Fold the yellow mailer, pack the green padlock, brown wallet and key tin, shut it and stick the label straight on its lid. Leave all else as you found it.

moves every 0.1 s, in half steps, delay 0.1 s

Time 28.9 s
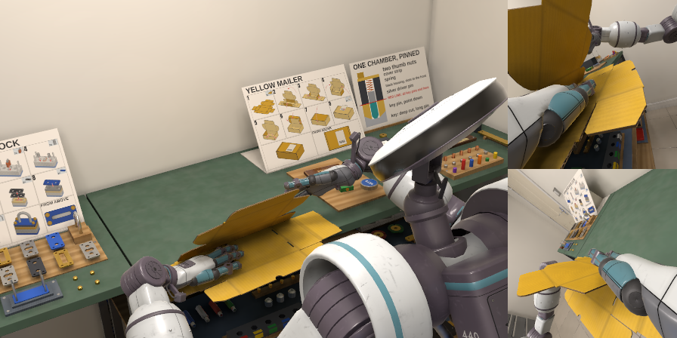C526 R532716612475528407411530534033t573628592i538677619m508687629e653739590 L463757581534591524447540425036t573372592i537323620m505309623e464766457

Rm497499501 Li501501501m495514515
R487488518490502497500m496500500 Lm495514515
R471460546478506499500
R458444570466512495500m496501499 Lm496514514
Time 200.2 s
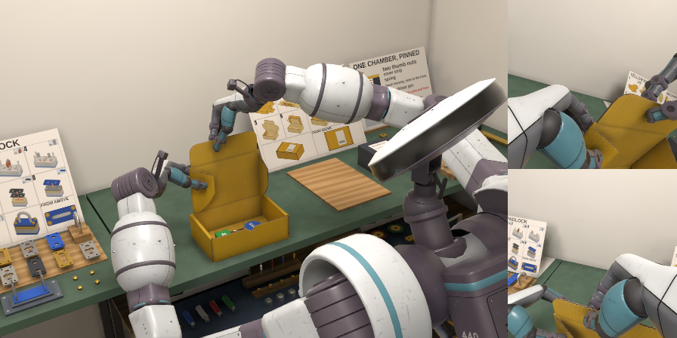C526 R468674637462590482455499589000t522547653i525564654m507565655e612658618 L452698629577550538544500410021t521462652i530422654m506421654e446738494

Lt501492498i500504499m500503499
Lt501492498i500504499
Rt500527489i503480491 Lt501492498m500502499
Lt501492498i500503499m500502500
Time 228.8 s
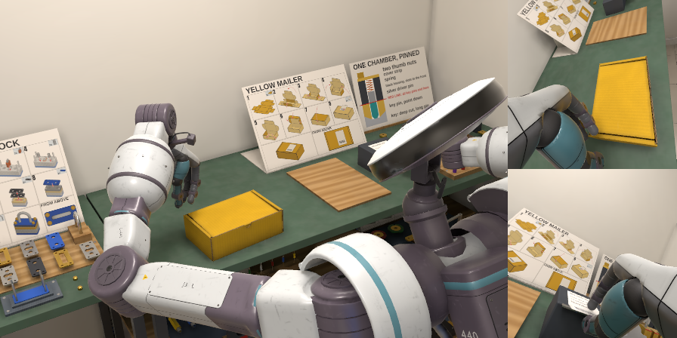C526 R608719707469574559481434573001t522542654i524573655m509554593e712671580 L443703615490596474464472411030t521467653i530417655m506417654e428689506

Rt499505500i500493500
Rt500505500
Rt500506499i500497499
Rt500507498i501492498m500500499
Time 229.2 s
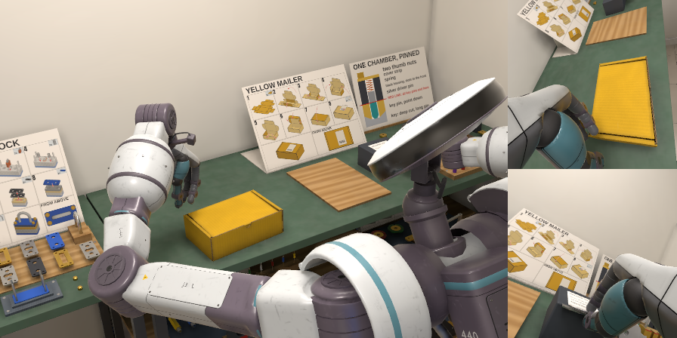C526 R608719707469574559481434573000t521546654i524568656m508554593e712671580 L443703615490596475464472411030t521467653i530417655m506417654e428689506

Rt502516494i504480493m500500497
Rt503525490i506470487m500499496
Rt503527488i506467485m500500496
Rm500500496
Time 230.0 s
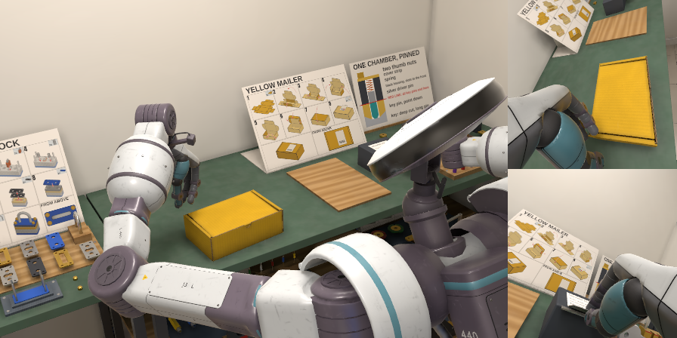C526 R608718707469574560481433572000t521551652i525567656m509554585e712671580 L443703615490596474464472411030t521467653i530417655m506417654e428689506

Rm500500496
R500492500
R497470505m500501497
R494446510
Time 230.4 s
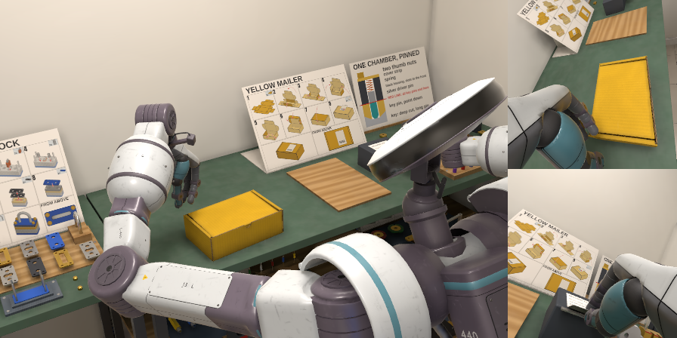C526 R608717708469574560481434572000t521551652i525566655m509554580e712671580 L443703615490596474464472411030t521467653i530417655m506417654e428689506

R493434512
R493432512t503521491i505473487m500501499
R491436516t503514495i504480492
R488428509t501508497i502486495m500501499e497474505
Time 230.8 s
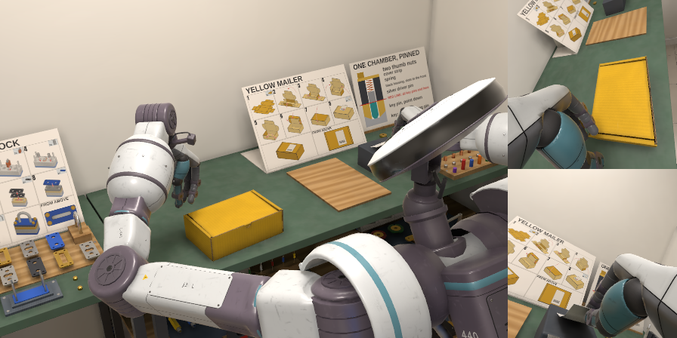C526 R607705710469574559481434573000t522551652i526565655m509556578e712669581 L443703615489596475464472411030t521467653i530417655m506417654e428689506

R482412495
R463414472t503508497
R436444452t507509497
R411478442t508511497i502487495m500500501
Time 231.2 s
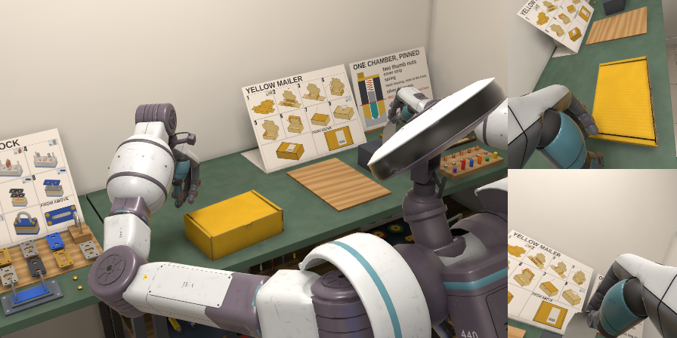C526 R601690708469574559481434573000t517550652i525563655m509556578e711664582 L443703615490596474464472411030t521467653i530417655m506417654e428689506

R401496443t509514496i503485494e468490532
R398502444t509517494i503482492
R399500442500498500500t510520493i504479491
R401502439t510522491i504476489
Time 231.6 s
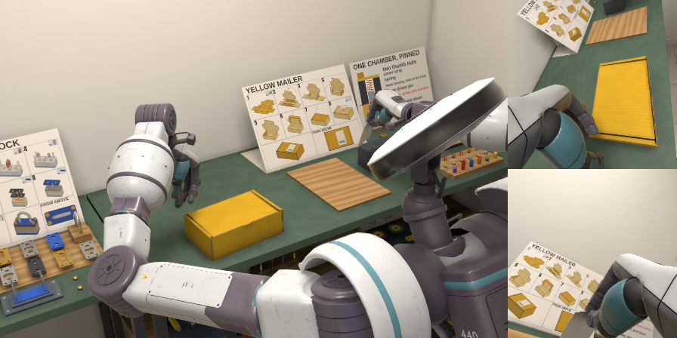C526 R582688696469574559481434573000t518551652i525563654m509556579e705662587 L443703615490596474464472411030t521467653i530417655m506417654e428688506

R402502442t510525489i505474487e448490542
R400502441t511525489
R399500442500498500500t511524490
R400502441e433496545
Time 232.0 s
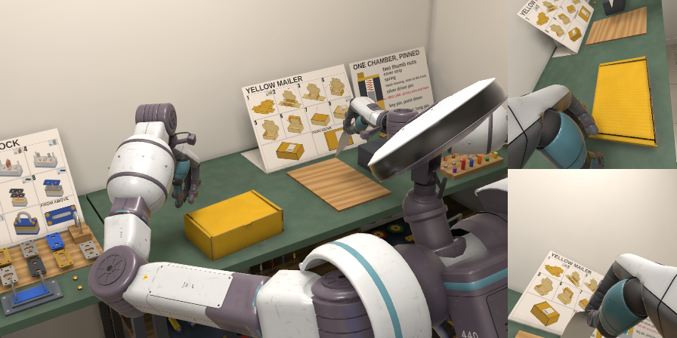C526 R562688684468574559480434573000t518552651i526563654m509556579e696661595 L443703615489596474464472411030t521467653i530417655m506417654e428689506

R400502441e429488544
R400500441500498500500
R400500441t512521491i504477489
R400504441t511519493i503479491e409494542
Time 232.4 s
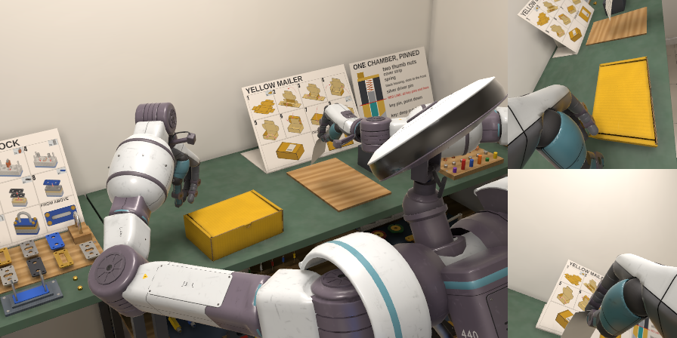C526 R542688673467574558480434572000t518552651i526563654m509556579e682660604 L443703615489596475464472411030t521467653i530417655m506417654e428688506

R399502442t512512496i502486494m500500499e405490540
R399500442501498498500t511510497i502488495e406488536
R400504441t510509498i501489496e405498533
R400500441e398492529
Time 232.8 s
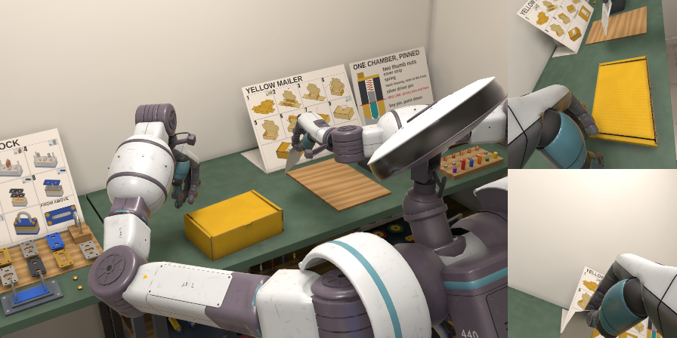C526 R522689661467574558479434572000t518551652i526564655m509556578e664659612 L443703615490596474464472411030t521467653i530417655m506417654e428688506

R400502441498498499500m500500501e394494524
R400498441t510510497e394494520
R401504439t511512496i502488495e392500516
R401504439t510510497i502489496e386498511 L500500500
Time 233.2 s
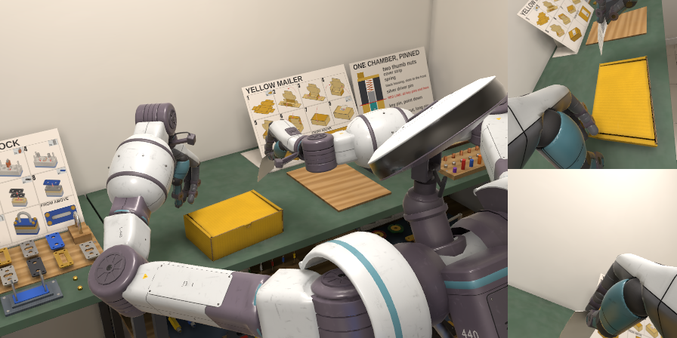C526 R502689649467575557478435572000t518550652i525564655m509556579e643658617 L443703615489596474464472411030t521467653i530417655m506417654e428688506

R400504441e390498506
R403516440e391508502
R406528439e391520497
R426530453e415514495
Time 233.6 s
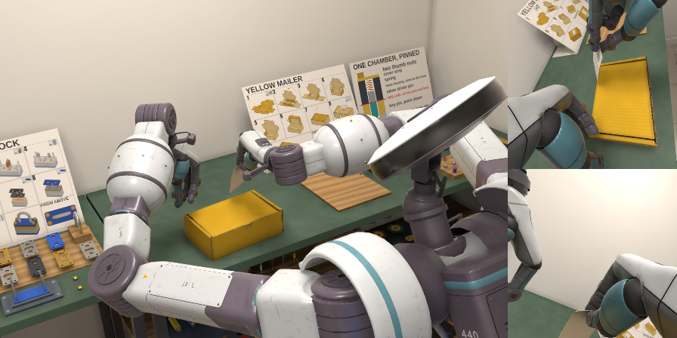C526 R483691637467575557477435572000t519551652i526564655m509556579e620658618 L443703615489596474464472411030t521467653i530417655m506417654e428688506

R461516475e458506497
Rt511511496i502487495
hold
Rt510510497i502489496
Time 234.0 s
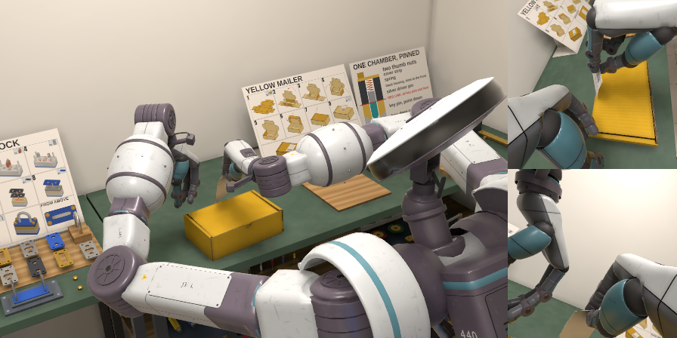C526 R475694633467575557478434572000t519551652i526563655m509556579e609660617 L443703615490596474464472411030t521467653i530417655m506417654e428688506

R498500499499500502500i501489496
R497502498495508509500
R498502496491516516500
R500502496486522520500t510512496i501488495
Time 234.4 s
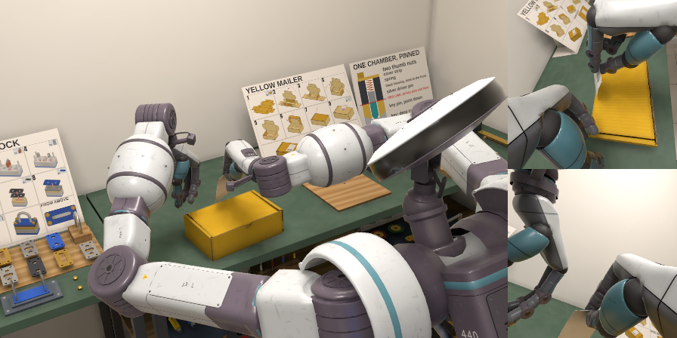C526 R475694633465575557482435574000t519550652i525563655m509556579e609661618 L443703615490596474464472411030t521467653i530417655m506417654e428688506

R501502494485522522500t510511497i502489496e472524496
R500502493485522522500t510514496i502487495
R499502495486522520500t511517494i503484493
R499502497t511513496i502486495
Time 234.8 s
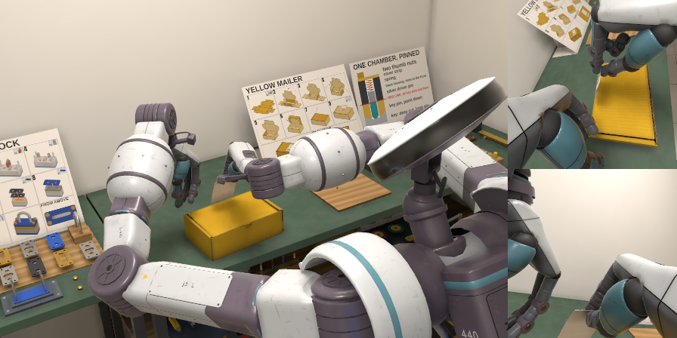C526 R475695631463575555503442582000t519550652i525564655m509556579e604666617 L443703615489596474464472411030t521467653i530417655m506417654e428688506

R500502500497506505500t511516494i503484493
Ri503483493
Rt510510497i502489496m500500499
R500500500501502498500t509510497
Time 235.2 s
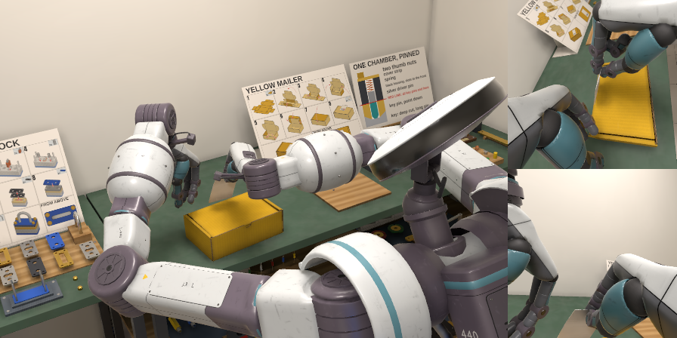C526 R475695631462575554509445583000t519551652i526564655m509556579e602669616 L443703615489596474464472411030t521467653i530417655m506417654e428688506

hold
hold
hold
R500506500506494494500
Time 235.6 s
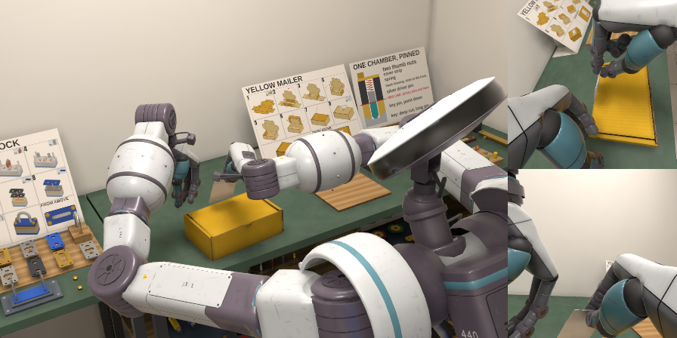C526 R475695631463575555509444582000t519550652i526564655m509556578e601669616 L443703615490596474464472411030t521467653i530417655m506417654e428688506

R502512501509490489500
R501524503508492491500e508494502
R500530500503496495500
R506532490
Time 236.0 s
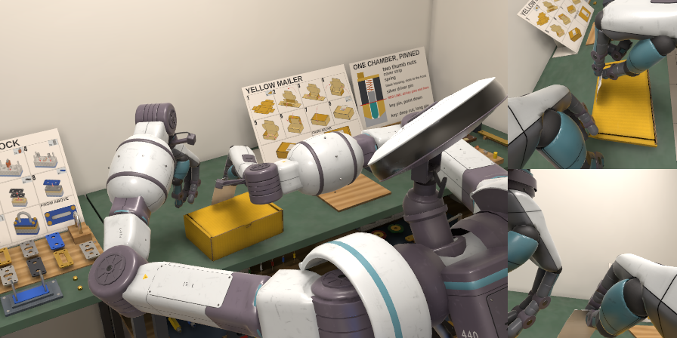C526 R475698631464574557503440580000t519550652i526564655m509556578e602668617 L443703615489596475464472411030t521467653i530417655m506417654e428688506

R514528480t510512496i502487495m500500501
R519528474t509512496i501489496
R520528472e503512499
R518534473t509513496i501489496
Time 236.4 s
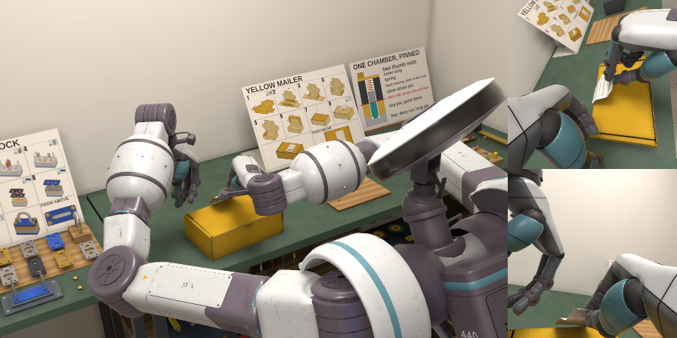C526 R478704627465575556502440580000t520549653i525563655m509556579e603671617 L443703615490596475464472411030t521467653i530417655m506417654e428689506

R516540477
R514546480
R509542484e503524499
R506526490e498510499
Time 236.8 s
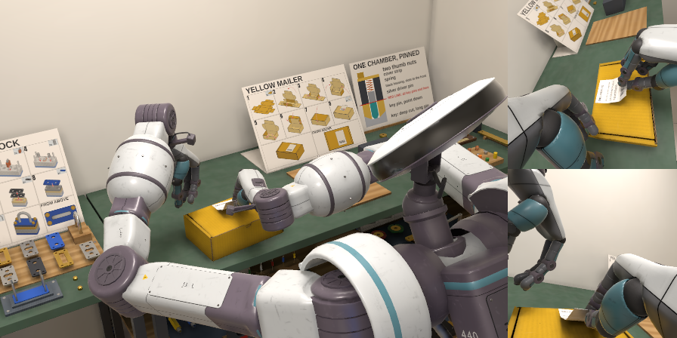C526 R481711623464575556502440580000t520549653i525564655m509556579e604676617 L443703615490596474464472411030t521467653i530417655m506417654e428688506

R502510497
hold
R500500500
hold
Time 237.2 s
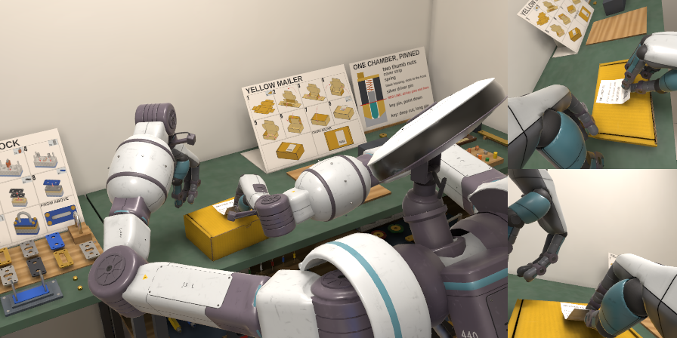C526 R481714622465575556502440580000t520549653i525564655m509556579e604677617 L443703615490596475464472411030t521467653i530417655m506417654e428689506

R502500501500498500500
R503500502501494498500
R508502502502490497500
R510502503503488495500t509515495i502487495
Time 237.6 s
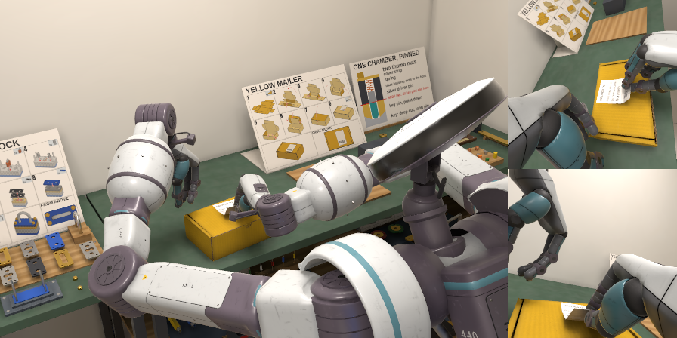C526 R482714622464575556499440580000t520549653i525563655m509556579e605677617 L443703615490596475464472411030t521467653i530417655m506417654e428689506

R508500502502490497500t510518493i503484493
R504500500501494498500t510519493i503483493
Rt510521492i504482492
hold
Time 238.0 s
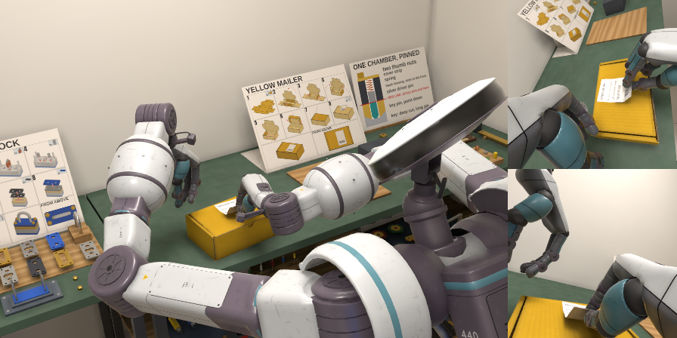C526 R483714622462575555494439579000t521550653i526564655m509556579e609676617 L443703615490596475464472411030t521467653i530417655m506417654e428689506

Ri501479491
Rt503522491i493474487
Rt505525489i496471485
Rt511526488i504474487
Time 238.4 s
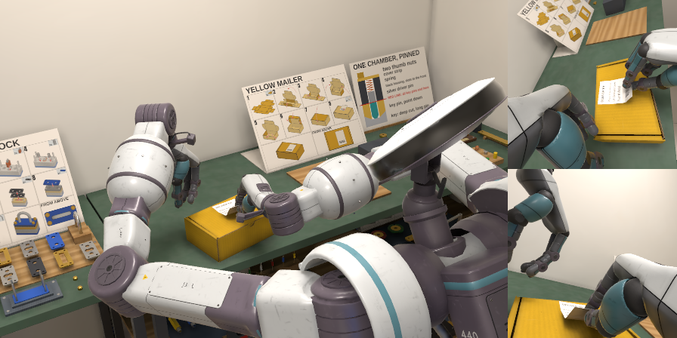C526 R483714622462575555494439579000t520550652i526563655m509556579e609676617 L443703615490596474464472411030t521467653i530417655m506417654e428689506

Ri504475488
L513510498500496500500
L539530497500488500500
Rt512524490i504477489 L553550496500484500500
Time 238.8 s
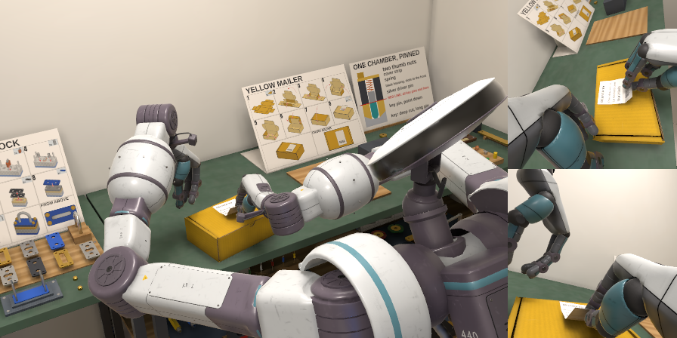C526 R483714622462575555494439579000t521550652i526563655m509556579e609676617 L445704615490596474466472410030t521467653i530417655m506417654e428689506

Rt512518493i502483493m500500499 L548560497500486500500
Rt509513496i501488495 L530558496500490500500
Rt508511497i501490497 L513548498
R498492503 L504530498
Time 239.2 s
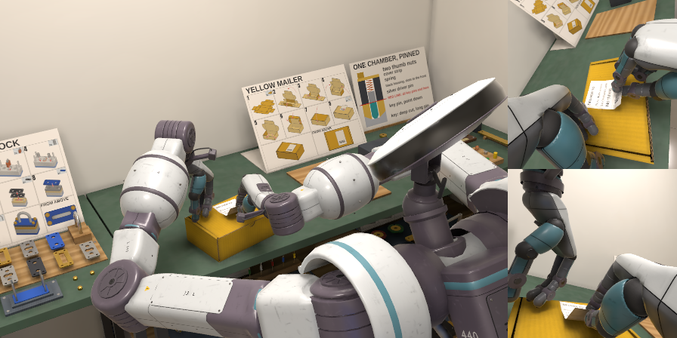C526 R483714622462575555494439579000t520550652i525563655m509556578e609676617 L453715614492596473474472408030t521467653i530417655m506417654e429696504

R494480506e497484501 L500514500
R491468508e493474500 Li500498500
R487464511 Le498496496
R486464513
